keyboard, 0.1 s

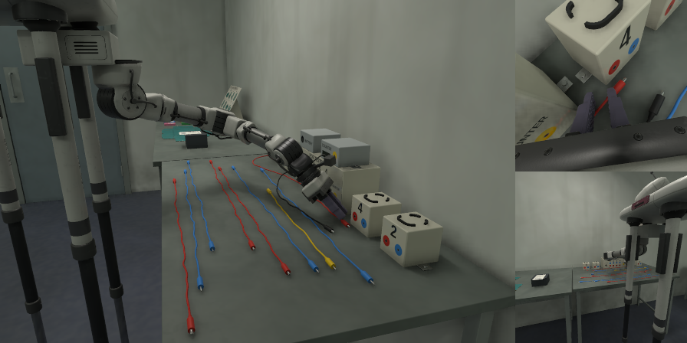R 227 393 897, 64 72 -28, -40 0 -92, 20. Base. Camera 1239, 0 29 96, 100 1 0

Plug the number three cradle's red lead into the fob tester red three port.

> f3
